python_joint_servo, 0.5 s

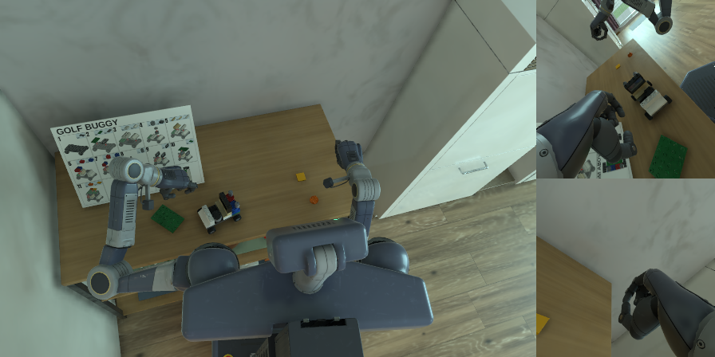R joints 15 24 -10 125 9 -82 -3, 520 -207 151, 50 0 -87, 86 9 50, 0, tips 17 40 105, 20 51 107, 7 44 67, -10 42 60, -22 40 55. L joints 81 71 -59 98 108 -101 -52, 377 322 142, 1 -2 -100, -29 96 -2, 16, tips 17 -26 106, 18 -69 107, 6 -44 74, -10 -40 66, -21 -39 59. Torso joints 430. Base. Camera -162 173 1268, 46 -10 -88, -6 -99 9
right.servo_j([0.256, 0.417, -0.182, 2.188, 0.164, -1.423, -0.060])
right.gripper.move(0.000)
right.move_thumb(0.017, 0.040, 0.105)
right.move_index(0.020, 0.051, 0.107)
right.move_middle(0.007, 0.044, 0.067)
right.move_ring(-0.010, 0.042, 0.060)
right.move_little(-0.022, 0.040, 0.055)
left.servo_j([1.407, 1.244, -1.030, 1.716, 1.885, -1.771, -0.914])
left.gripper.move(0.016)
left.move_thumb(0.017, -0.026, 0.106)
left.move_index(0.018, -0.069, 0.107)
left.move_middle(0.006, -0.044, 0.074)
left.move_ring(-0.010, -0.040, 0.066)
left.move_little(-0.021, -0.039, 0.059)
torso.move(0.430)
base.move(0.000, 0.000, 0.000)

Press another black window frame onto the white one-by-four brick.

right.servo_j([0.256, 0.418, -0.183, 2.187, 0.162, -1.423, -0.060])
right.move_thumb(0.018, 0.041, 0.105)
right.move_index(0.020, 0.050, 0.107)
right.move_little(-0.021, 0.040, 0.054)
left.servo_j([1.462, 1.448, -1.261, 1.230, 2.018, -1.845, -1.521])
left.gripper.move(0.015)
left.move_thumb(0.017, -0.025, 0.106)
left.move_middle(0.006, -0.043, 0.074)
